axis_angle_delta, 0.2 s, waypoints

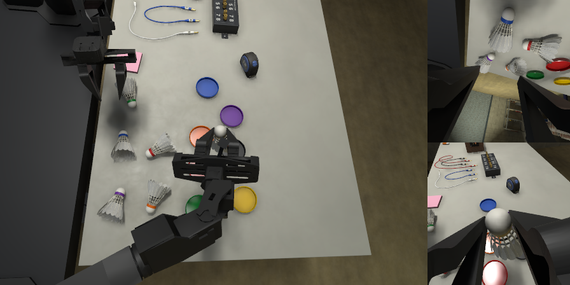R 525 -87 257, 18 86 -48, 97 -9 20, 25. L 274 37 168, 9 -67 -74, 99 13 0, 42. Camera 447 -269 737, 13 32 -94, 99 -2 13

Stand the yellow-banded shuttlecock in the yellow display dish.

right position: 3.3 -3.4 -1.3; rotation: 0.05 0.21 -0.98 8.5; gripper: 2.2
left position: 0.0 0.0 0.0; gripper: 4.2
